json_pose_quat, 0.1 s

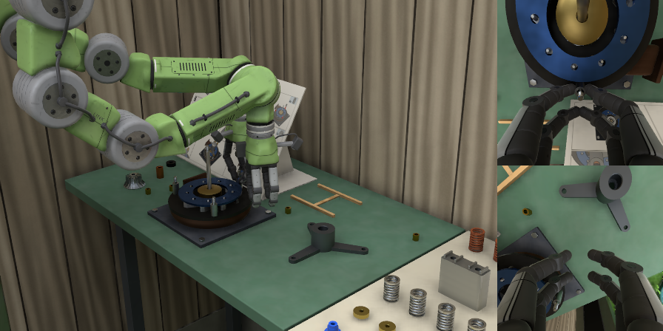R 491 -225 106, 0 0 -100, -48 -88 0, 22, tips 18 -19 147, 18 19 147, -18 19 146, -18 -19 146. L 577 -51 77, 0 0 -100, -1 100 0, 10, tips 19 13 146, 18 -13 147, -18 -6 145, -18 5 145. Base. Camera -370 -1286 773, 56 72 -40, 78 -62 -3
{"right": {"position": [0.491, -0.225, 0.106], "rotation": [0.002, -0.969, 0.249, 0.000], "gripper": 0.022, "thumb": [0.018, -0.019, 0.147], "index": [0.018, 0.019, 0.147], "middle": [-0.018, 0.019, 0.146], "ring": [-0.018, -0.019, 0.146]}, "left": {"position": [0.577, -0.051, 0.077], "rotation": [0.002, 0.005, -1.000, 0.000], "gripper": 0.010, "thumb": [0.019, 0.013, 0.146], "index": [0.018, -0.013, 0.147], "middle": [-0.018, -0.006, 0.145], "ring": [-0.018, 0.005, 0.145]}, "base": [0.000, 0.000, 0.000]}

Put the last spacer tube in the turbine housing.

{"right": {"middle": [-0.018, 0.019, 0.147], "ring": [-0.018, -0.020, 0.146]}, "left": {"rotation": [0.001, 0.005, -1.000, 0.000], "thumb": [0.019, 0.014, 0.147], "index": [0.018, -0.014, 0.147], "middle": [-0.018, -0.007, 0.145], "ring": [-0.018, 0.007, 0.145]}}
